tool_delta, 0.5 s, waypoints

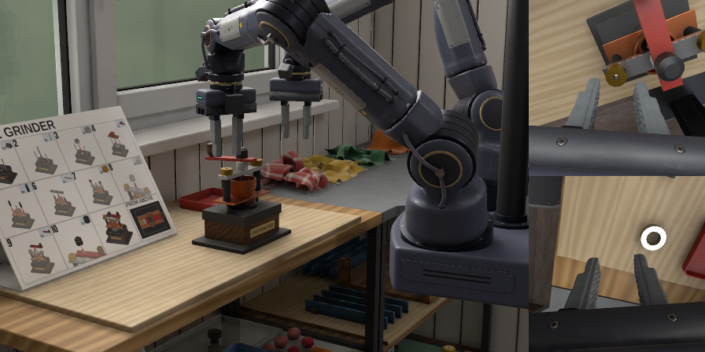R 69 309 1839, 0 100 0, -97 0 23, 33. L -75 309 1643, 0 100 0, 86 1 50, 33. Base. Camera 520, 0 22 98, 100 0 0

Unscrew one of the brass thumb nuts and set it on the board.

R501499500500500563500 L500499527 B500500500
